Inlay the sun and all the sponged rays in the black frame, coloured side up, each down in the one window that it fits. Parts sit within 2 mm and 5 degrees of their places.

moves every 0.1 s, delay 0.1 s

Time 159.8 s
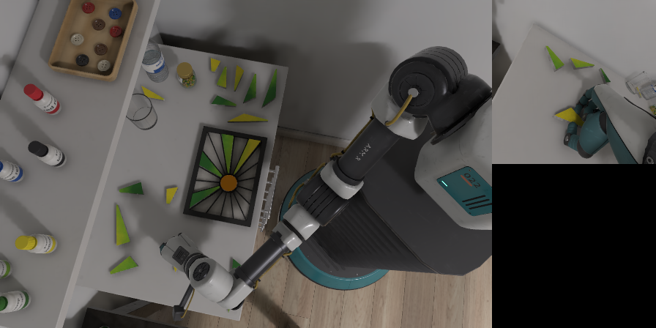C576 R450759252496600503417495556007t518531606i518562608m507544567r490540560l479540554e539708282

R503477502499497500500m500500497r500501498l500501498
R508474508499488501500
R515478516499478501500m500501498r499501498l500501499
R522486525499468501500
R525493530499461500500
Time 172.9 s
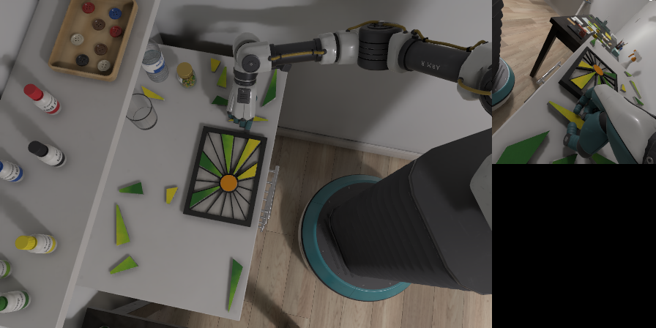C576 R497759349499600495488495401007t518530606i518562608m507544571r490540564l479539558e574695369

Rm500500497r500500497l501501497
Ri501493497m500500497r500500497
Rm500500497r500500497l500500498
R500493499500501500500m500500497r500500497l500500498
R500482498
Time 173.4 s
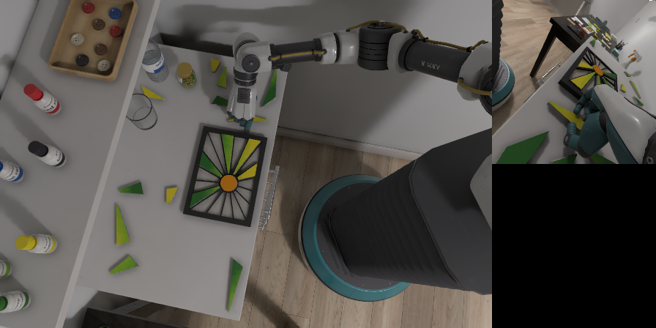C576 R496757349500600495487495401007t518530607i518562608m507544566r490540559l479540554e574694369

R498475492500507501500t500506497m500500497r500501497l500501498
R495476481501518501500
R492483472501528501500
R491490465500535501500m500501498r499501499l500501499
R492496464500538501500
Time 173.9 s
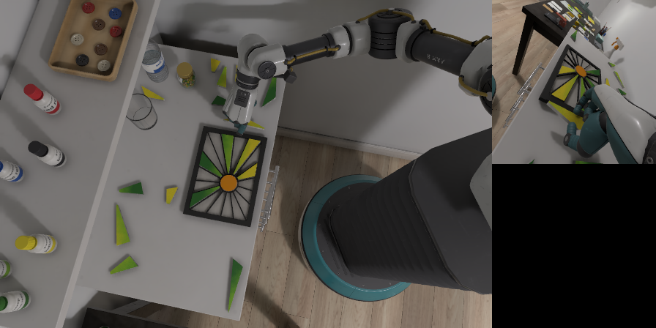C576 R493749338497600497449496414007t518530607i518562608m507545563r490541557l479541552e581693375

R493498466500540501500
R495498469501540501500r500502499l500501499
R497499472501539501500
R499499474501540501500
R501499477502541501500
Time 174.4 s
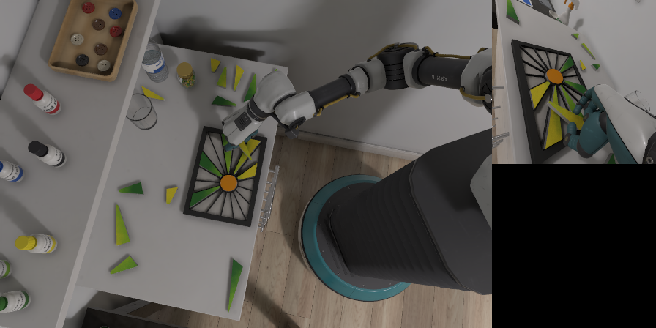C576 R491749325495600500409495459008t518530607i518562608m507545563r490543556l478542551e591711356

R504499480502542500500
R507500482502543500500
R509500485502543499500
R512501489502542499500
R514501492502541499500
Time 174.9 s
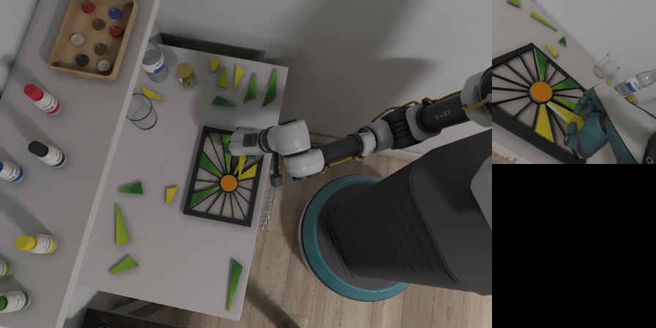C576 R494749318497600505404495529008t518530607i518562608m507545563r490543556l478542551e595722322

R516503494502539498500
R516504497502534498500
R511504498502522498500
R506504499501510499500
hold
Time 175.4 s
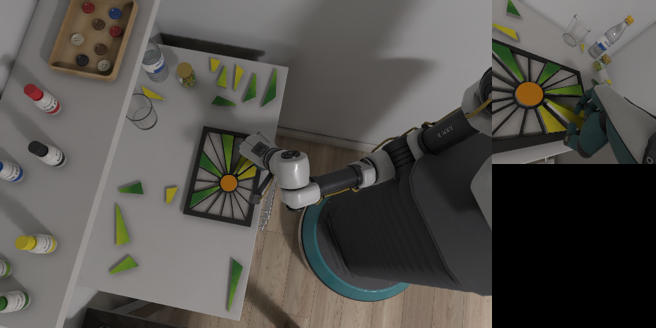C576 R500750316501600508428495569008t518530607i518562608m507545563r490543556l478542551e594722309

hold
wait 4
R500499499
hold
hold
R501499499
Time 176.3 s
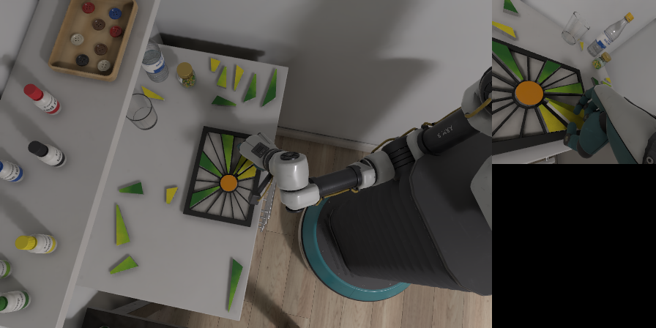C576 R500751316501600508428496569008t518530607i518562608m507545563r490543556l478542551e594722309

R500501499
R500504499
R500505499
R500504499
R499503498
R498501497
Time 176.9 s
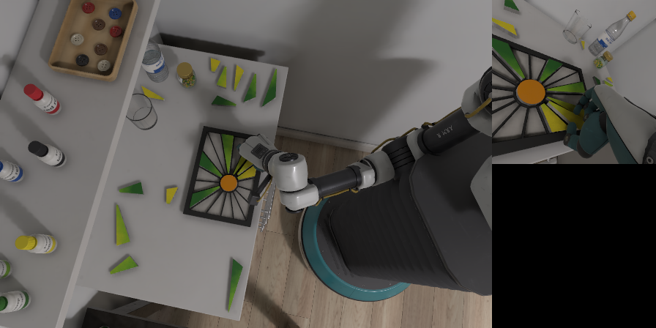C576 R499753316502600508428496569008t518530607i518562608m507545563r490543556l478542551e594722309

R498500496
R498499497
R500499498499500500500
hold
R501499500499500501500
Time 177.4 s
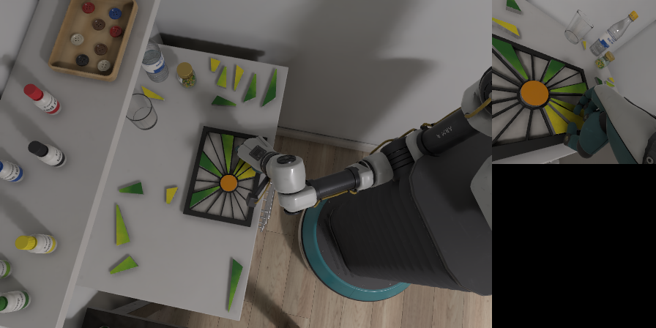C576 R498754315501600507428496569008t518531607i518562608m507545563r490543556l478542551e593722308

Rt499505498i501495498
Rt500502499i501498499
R501499499t500499500i500501500
Rt500496501i499503500
Rt500495500i499504500
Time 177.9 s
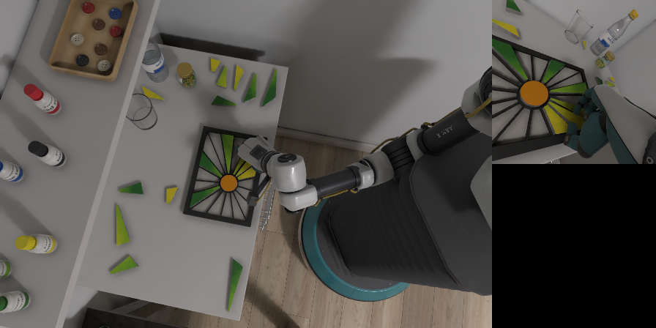C576 R498754315501600506428496569008t518530607i518562608m507545563r490543556l478542551e594722309

Rt500497500i499504500m500500501r500499501l500500501
hold
Rm500499504r500498502l500499501
Rm500499505r500498503l500499501
Rr500500502l500500501
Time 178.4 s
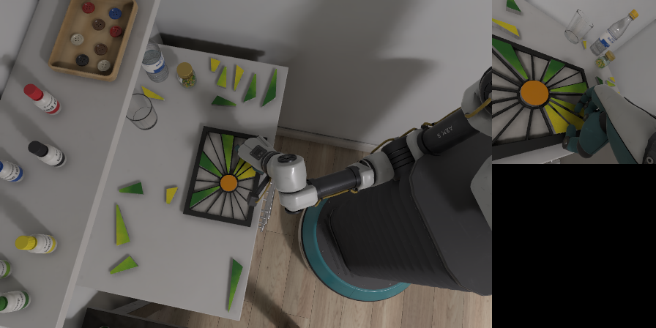C576 R498754315501600506428496569014t518526607i517567608m507544565r490541557l478542552e594722309

Rr500500502l500500501
Rl501500501
Rr500500501l501500501
Rr500500501
R500495500l500499501
R500490500500499500500
R498487505500492500500t500499499i500502499m500500503r500500502l500500502
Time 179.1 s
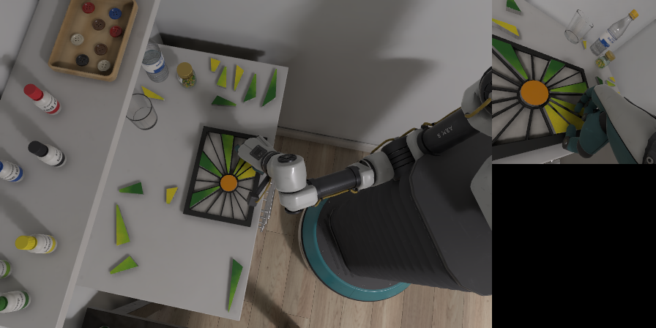C576 R498754316501600506428496569014t518526607i517567608m507544568r490541560l478541554e594722309

R494487514501481500500t499499499m500499504r500499504l500500503
R490490524502469499500m500500505r500499504
R487494530502461499500
R487498533502457500500r500500502l500500501
R486498533502456500500l501498503
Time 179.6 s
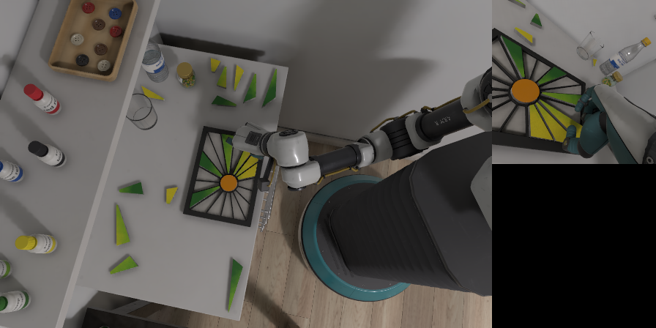C576 R494750326499600509405496531015t517526606i517569607m507544573r490540564l478541557e594721334

R486498532503456500500
R487497531502457501500l500500501
R488499530502459501500m499500501l500500501
R488498529501462501500
R488498528501465501500
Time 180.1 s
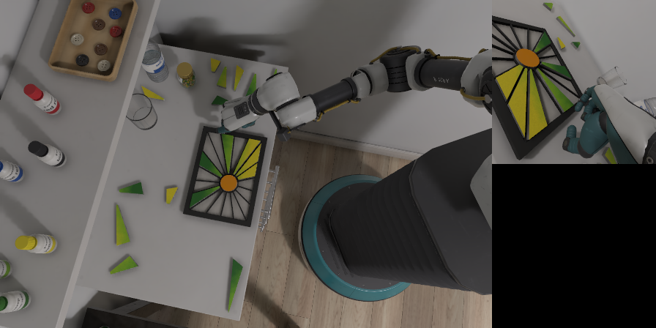C576 R486750343491599509412496453016t517526606i517569607m506544574r490540566l478539560e589702369

R488498527501466502500
R489499526501467502500
R490501525501468502500
R490503522500470502500
R491505521500472502500
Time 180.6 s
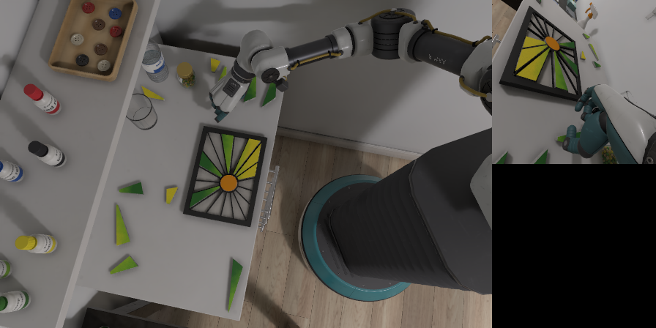C576 R481750356485599505446496416016t517526606i517569607m506544574r490540566l479539560e576691374

R493507517500475502500
R496507510500483501500
R499506503500491500500
R501503500
hold
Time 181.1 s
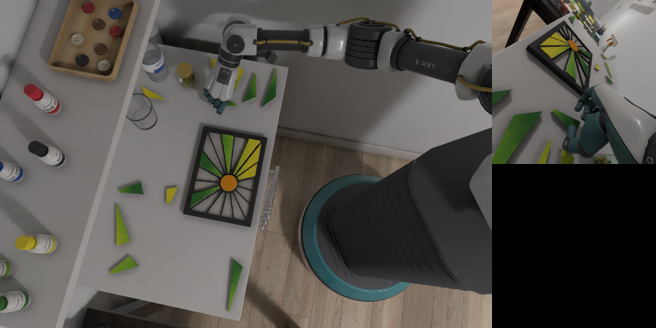C576 R478755361482598499474495404016t517526606i517569607m506544574r490540566l479539560e565690366

hold
hold
hold
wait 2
R502497500
hold
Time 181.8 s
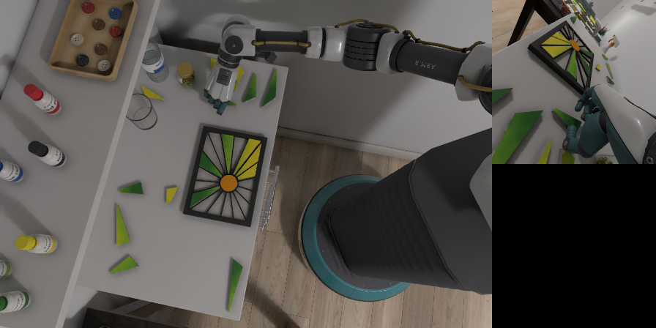C576 R478755362482598500474495404016t517526606i517569607m506544574r490540566l479539560e565690366

hold
hold
R501502498
R501506498
R501508498
R501506499
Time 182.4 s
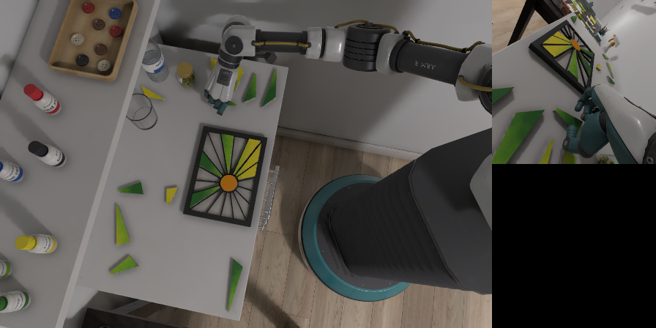C576 R478757362482598500474495404016t517526606i517569607m506544574r490540566l479539560e564691364

R501504499
R502501499
hold
hold
hold
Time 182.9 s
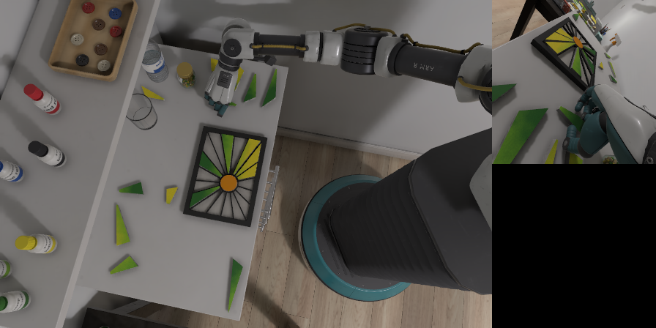C576 R478758362482598500474495404016t517526606i517569607m506544574r490540566l479539560e564691364

Rt501505500i501490500
hold
Ri500495500
Ri500497500
Rt500499500i501498499l500500499
Rt500501499i501495498m500500497r500500498l500500498
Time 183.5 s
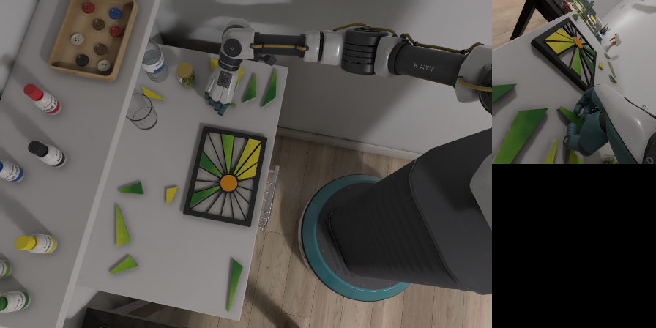C576 R478758362482598500474495404008t518529606i518562608m506544574r490540566l479539560e564691364

Rt500503498i501494497r500500497l501500497
Rt500504498m501500497
Rt500506497i501493497m501500497r500500497l501501497
Ri501492497m500500497r500500497
Rm500500497l501500498
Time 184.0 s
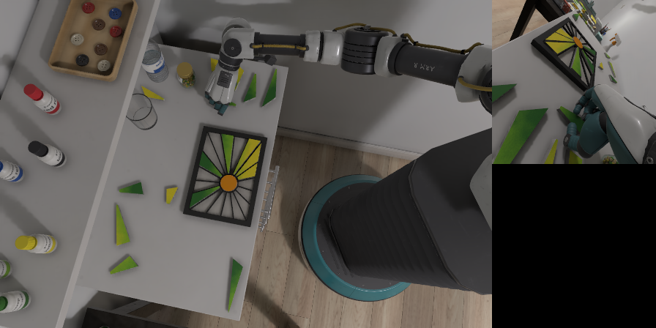C576 R478758362482598500474495404008t518530607i518562608m507544570r490540562l479540556e564691364

Rm500500497r500500497l500500498
hold
R501497499m500500497r500501497l500500498
R501488498
R500478494500499501500m500500497l500501498
R498474479501496501500
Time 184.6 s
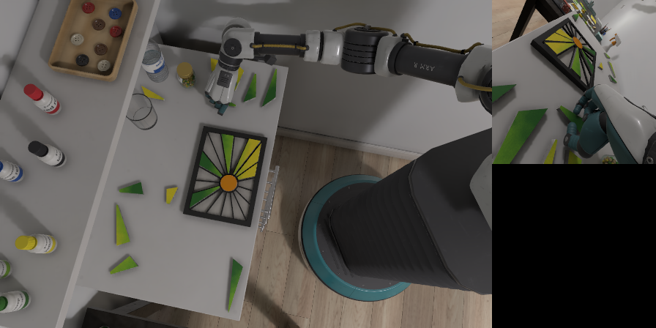C576 R478756361482598500474495404007t518530607i518562609m506544565r491541558l479540553e565691366

R494477461501493502500m500501498r499501499
R491486445501490502500
R488494435501489502500r499501499l500501499
R487498431500488503500
R487498432500488503500
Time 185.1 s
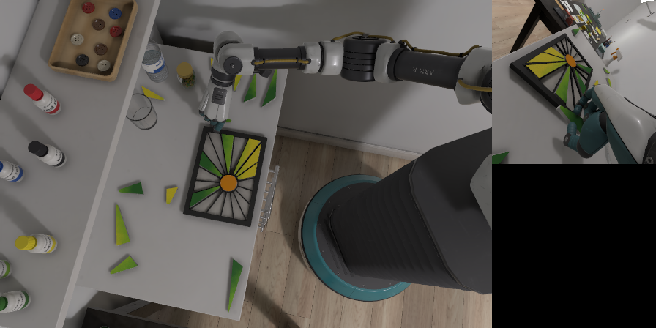C576 R473749335479598498490496401008t518530607i518562609m507545563r490542556l478542551e561697353

R488499432501488503500
R488499433501488503500
R489501437500489503500
R491502445500490503500
R495503464
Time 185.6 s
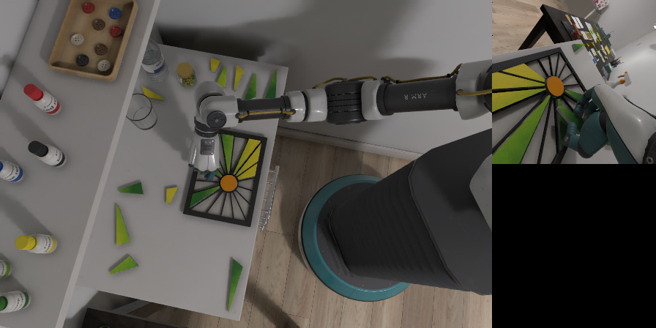C576 R466750305475597494509496400008t518530607i518562609m507545563r490542556l478542551e551698328

R498502483500497501500
hold
hold
hold
R502498499
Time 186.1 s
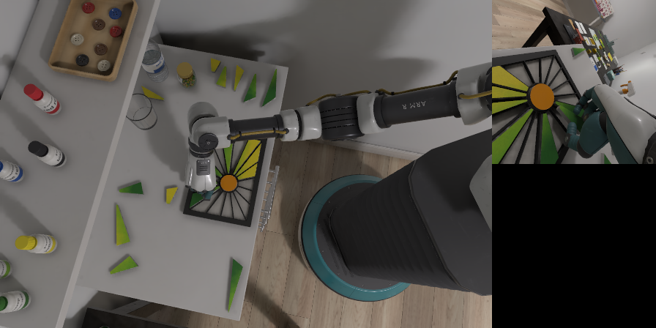C576 R465751299474596493513496401008t518530607i518562609m507545563r490542556l478542551e550698325

hold
hold
R501501499
R501504499
R501505499
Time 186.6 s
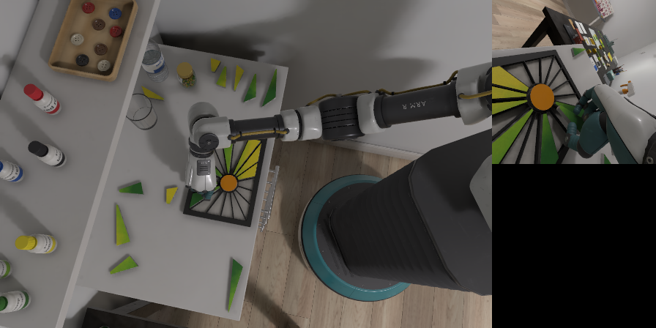C576 R465752298474596493513496401008t518530607i518562609m507545563r490542556l478542551e550697325

R501503499
R503501500501499500500
R505500500t499504497i502491495r500501499
R506499500
R505499500
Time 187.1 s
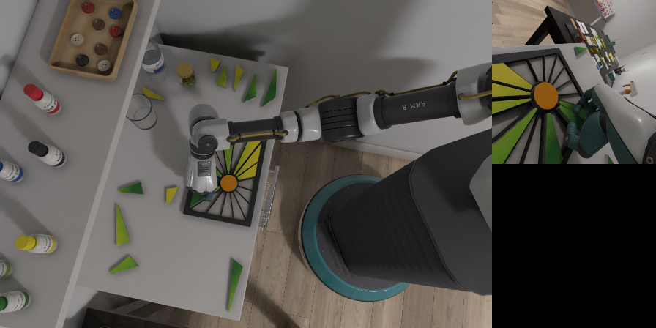C576 R466754298474596493514497401008t518530607i518562609m507545563r490542556l478542551e550698324

hold
R501499500500501499500
hold
R501499499500500499500t500503498i501493497
Rt500501499i500498499
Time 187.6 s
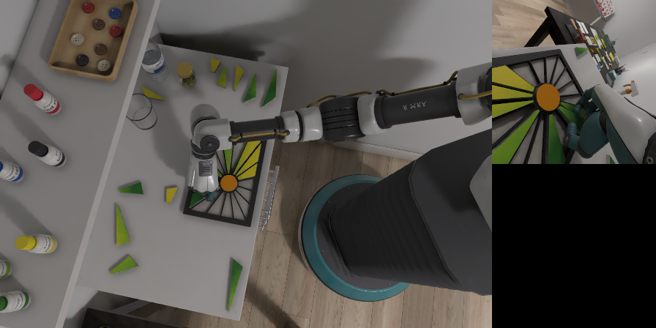C576 R466754299475597493513497401008t518530607i518562608m507545563r490543555l478542551e550698324

Rt500499500i500501500
Rt500496501i500504500
Rt500495500i500505500
Rt500497500
hold
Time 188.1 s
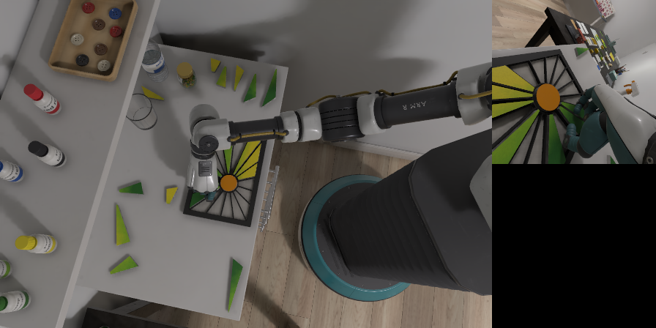C576 R466754299476597493514497401014t518526607i518565608m507545563r490543555l478542551e550698324

Ri499502501
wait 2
R502492500
R502487504500503500500
R503483519500513498500t499501500i500501500m500499503r500499502l500499502
R506484535500524497500i500500499m500499506r500499504l500499503
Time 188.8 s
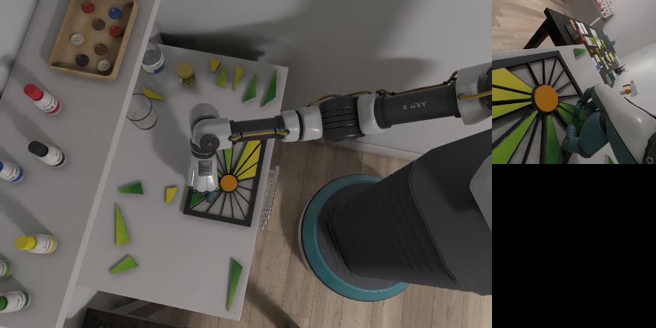C576 R466752300476597494510496401015t518526607i517567609m507545563r490543556l478542551e552700328

R508486550500533496500t500501499r500498507l501497504
R509490557500539495500m500500506r500500505l501499505
R509492561499542495500m500500506r500500503
R509492559498541495500r500500502l500500503
R507493548497534496500r500500502
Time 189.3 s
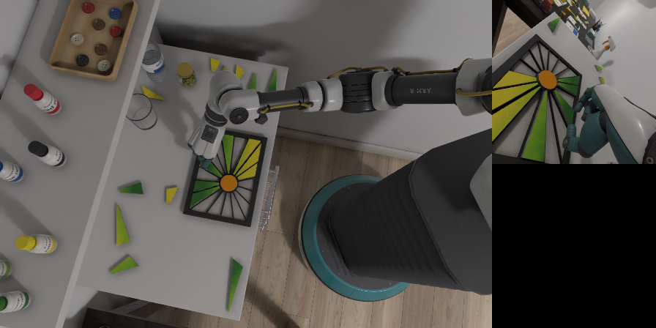C576 R470747327484599506451498413013t518527606i517567608m507544572r490541562l479540557e568703352

R505494535498525498500r500500502l500500502
R503497519499514499500r500500502
R502498506m500500501l501500501
R501499500500501500500
Rr500499501
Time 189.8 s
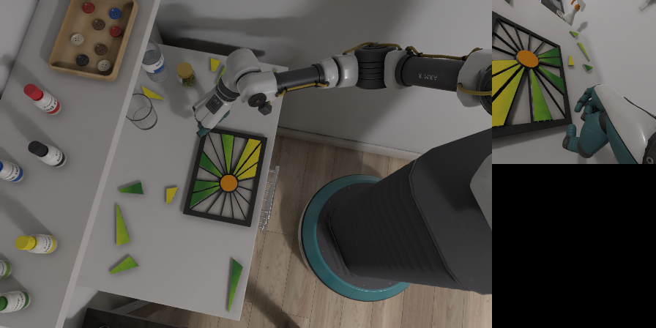C576 R472745340489599507427497431013t518527606i517567608m507544574r490541565l479539559e573702359

hold
R501498499t500499501i500501502
Rt500494509i498508511
Rt500480517i497523517
Rt499469517i498531514
Rt500468508i500525505
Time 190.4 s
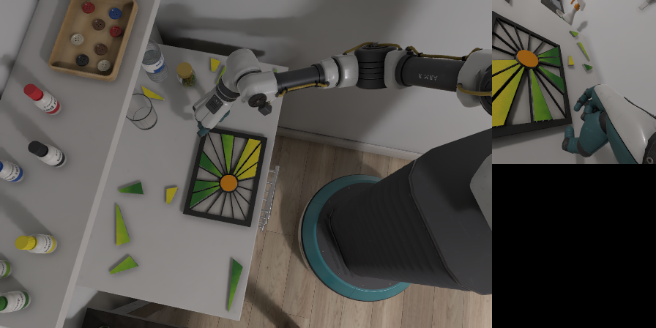C576 R472745340489599507427497432033t518515619i514583623m507544574r490540566l479539559e573702359

Rt498480501i501516499
Rt498490498
hold
hold
R501499503500503499500t500512501i500488501
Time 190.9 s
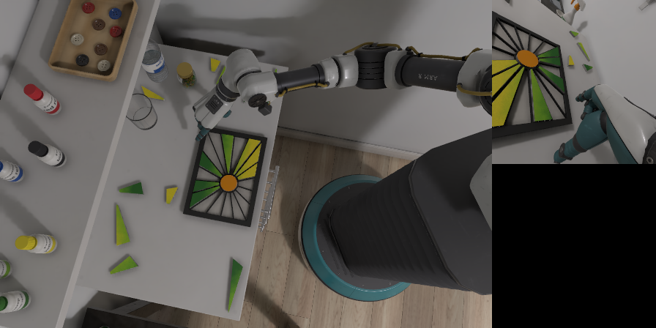C576 R472745340489599507427497432070t515488623i515604624m507544574r490540566l479539559e573702359

R502499508500506499500t500516501i500488501
R503498515499510499500t500515501i500487501
R504498519499513499500t500512500i500490500
R504498522499515499500t500513500i500489500
R504498521498515499500t500513500i500490500
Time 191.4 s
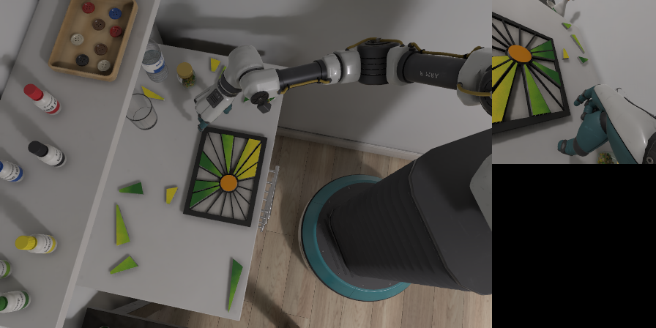C576 R473745346492599508418498443043t515507624i515587626m507544574r490540566l479539559e576700364

R503498521498514499500t500511500i500490500
R503498521499514499500t500509500i500488500
R503499522499515499500t500501500i500498500
R504498521499515500500t500504499i500494499m500500499r500500499
R504498521498515500500t500502500m499500500r500501500
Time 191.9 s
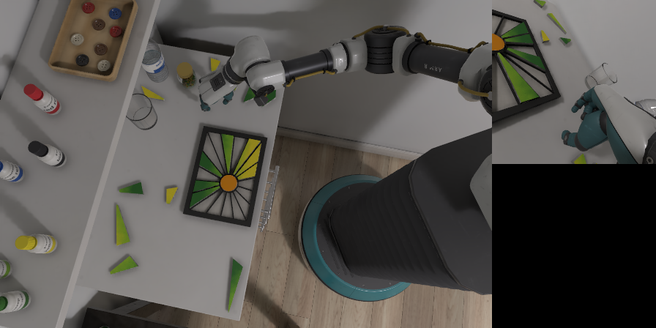C576 R475745357496600506406498466024t515520625i515574626m507544574r490540566l479539559e579697370

R504498521498514500500t500504500r500501500
R503499522499514499500t500499500i499500500r500500501
R503499521499514499500t500504499i500496499m500500499r500500499
R503498521498515500500t499500500i500501500m501500500r500499500
R504498521498515500500t500504500i501497500r500500499
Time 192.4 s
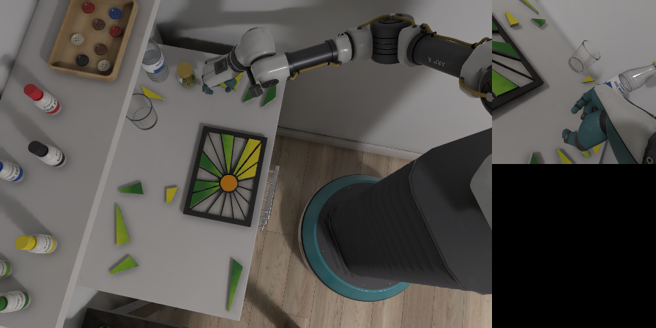C576 R476745368498600504400498490018t515523624i515569625m506544574r490540566l479539559e582693375

R504500521499514500500t500507499i501494499m500500497r500500497l500500498
R504501521499514500500t501511498i501490498
R504506520498513500500t500501500i499500500m500500501r500500501l500500501
R503509517498512500500t500495501i499505501m500500502r500500502
R502510511499508500500i499507502
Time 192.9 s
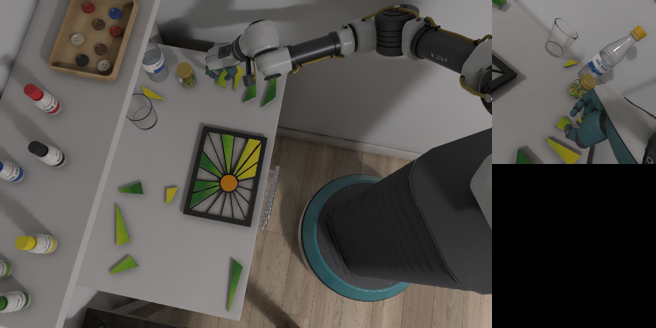C576 R478748380498600500401498517011t515529624i515566625m506543573r490540565l479539559e584692377

R501507504500504500500m500500501r500500501
R501504500
hold
hold
hold
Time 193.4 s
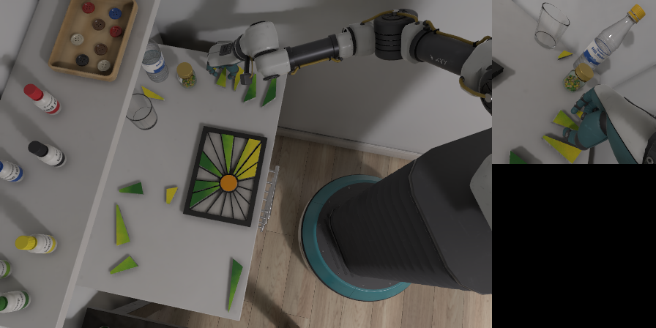C576 R478750381498600500402498520016t515525624i515570626m507543574r490540566l479539560e584693375

R500503500
R499507500500501500500
R499509499
R500507499
R501504499
R501502499
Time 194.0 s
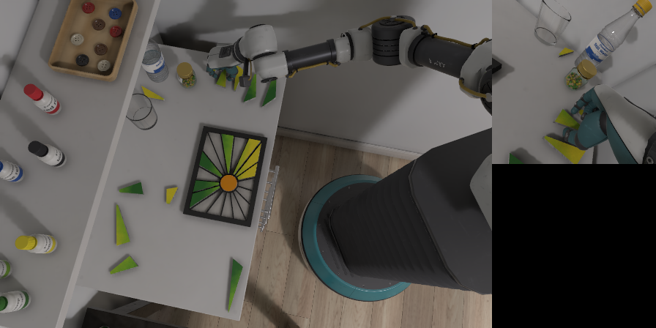C576 R478755381498600500402498521016t515525624i515570626m507543574r490540566l479539560e583696372

hold
hold
Rt500506500i500494500
Rt500510500
Ri500494500
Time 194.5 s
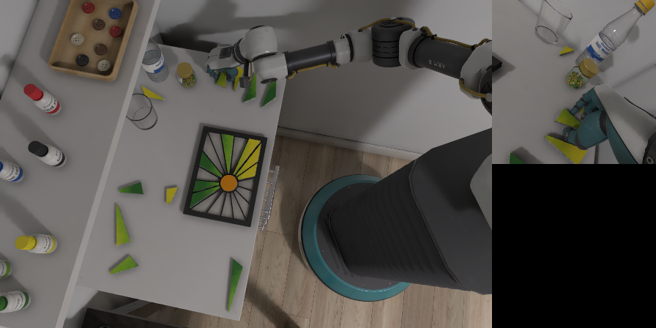C576 R478755381498600500402498521008t515530624i515565626m507543574r490540566l479539560e583696372

Rt499504500i500493500
Rt500500499i500496499
Rt500504498i501492497m500500499r500500499l500500499
Rt501510497i502489496m500500497r500500497l500500497
Rt501512497l501500497
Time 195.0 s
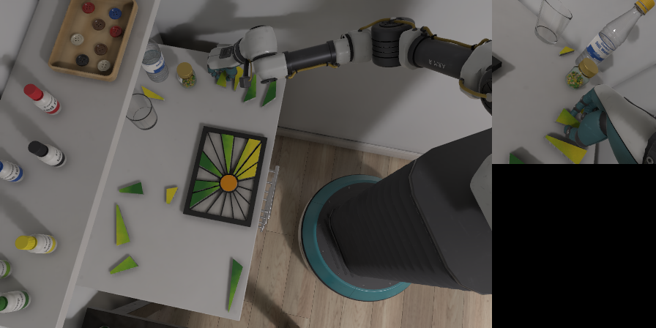C576 R478755381498600500402498521007t515530624i515562625m507543573r490540565l479539559e583696372

Rm500500497r500500497
Rm500500497r500500497l501501497
Rm500500497
Rm500500497r500500497
Rm500500497r500500497l500500498
hold
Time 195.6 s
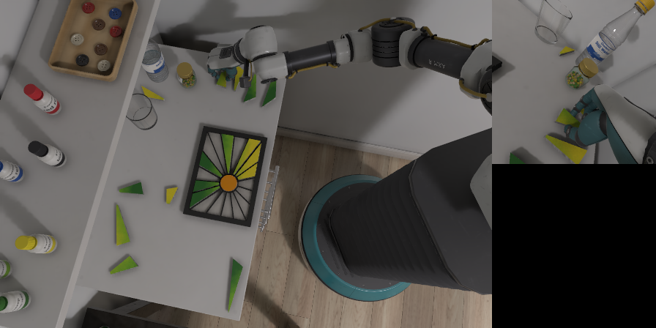C576 R478755381498600500402498521006t515531624i516562625m507544568r490540560l479540555e583696372

Rm500500497r500501497l500500498
hold
hold
R500499499m500501498r499501499l500501499
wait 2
Rt502511497r500502499l500501499
hold
R500492499
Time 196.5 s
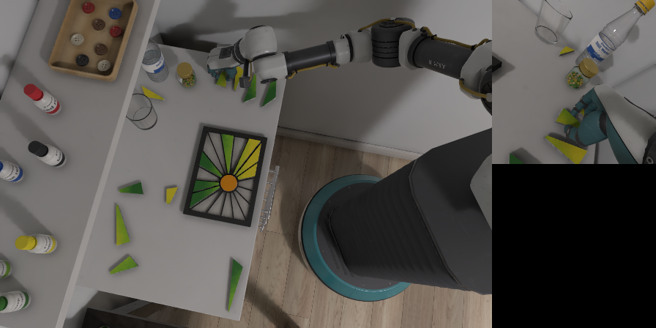C576 R478755381498600500402498521007t515531624i516562625m507545563r490542556l478542551e583696372

R500481498
R501474488
R503474471499499500500
R503481454499498500500t501508498i501494499
R503490443498498500500t501506498i501495499r500500501l500500501
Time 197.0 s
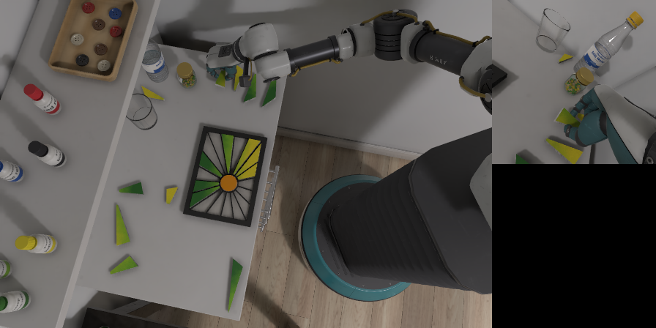C576 R478746374498600499402498520007t516531624i516562625m507545563r490543556l478542551e584695374

R503497436498498500500t500505499i500496499m500500501
R503499435497497501500t500504499m500500502r500499502l501499502
R504500435497497500500
R504500436498497500500t501506498i501494498
R504499435498497500500t501504499i501495499m500500502r500500501
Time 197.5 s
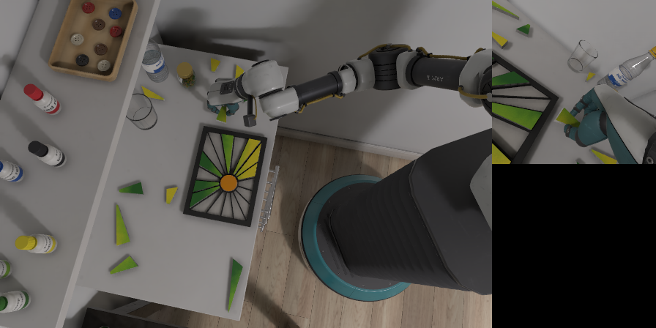C576 R479745343498600495401499516007t516531624i515563626m507545565r490542558l479541553e583711353

R504499435498497500500t500504499l500500501
R504500435497497500500
R504500436497498500500
R504500437497498500500
R504500436498497500500
